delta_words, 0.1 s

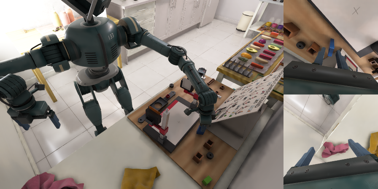R -393 527 344, 0 100 -1, 100 0 6, 110. L 321 698 456, 17 98 -3, 20 0 98, 35. Base. Camera 1544, 0 71 70, 100 0 0

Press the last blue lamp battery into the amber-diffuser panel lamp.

R right 0 L down 4 tipaway 0 B500500500
